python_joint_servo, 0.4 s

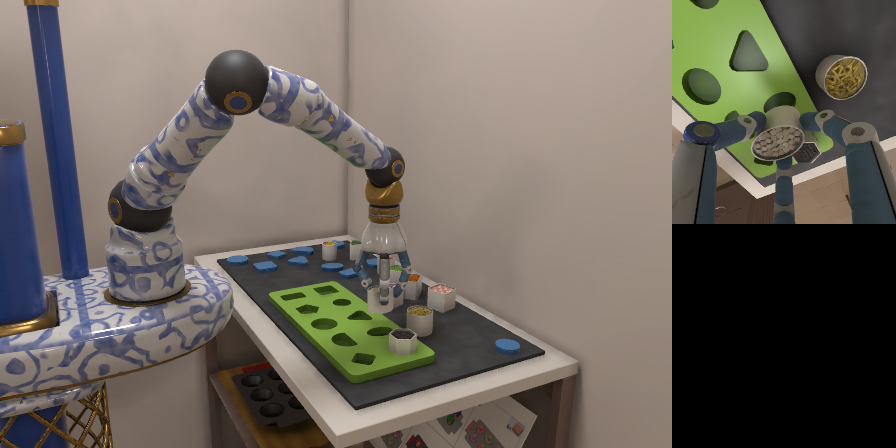R joints -113 -45 -121 106 -47 56 72, 475 -188 110, 1 -1 -100, 50 -86 1, 38, tips 0 -29 146, 23 13 146, -22 13 146. Torso joints 581. Base. Camera -84 -1091 542, 43 86 -27, 89 -45 0
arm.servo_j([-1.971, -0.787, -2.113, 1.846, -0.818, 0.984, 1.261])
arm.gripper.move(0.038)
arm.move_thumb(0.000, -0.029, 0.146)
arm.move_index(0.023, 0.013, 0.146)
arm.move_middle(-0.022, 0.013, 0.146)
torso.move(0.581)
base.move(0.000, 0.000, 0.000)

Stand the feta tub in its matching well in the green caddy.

arm.servo_j([-1.974, -0.806, -2.120, 1.838, -0.821, 0.982, 1.250])
arm.gripper.move(0.023)
arm.move_thumb(0.000, -0.021, 0.143)
arm.move_index(0.014, 0.009, 0.143)
arm.move_middle(-0.014, 0.007, 0.143)
